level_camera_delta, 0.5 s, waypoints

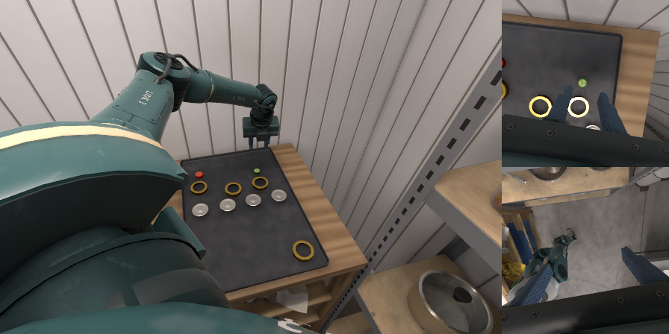R 339 197 -357, 0 100 0, 35 0 -94, 110. L 27 496 664, -3 96 26, 99 1 11, 41. Base. Head 50 42. Camera 634, 0 67 74, 100 0 0

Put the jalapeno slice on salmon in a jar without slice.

R500500500 L498606505 B500500500 E499500
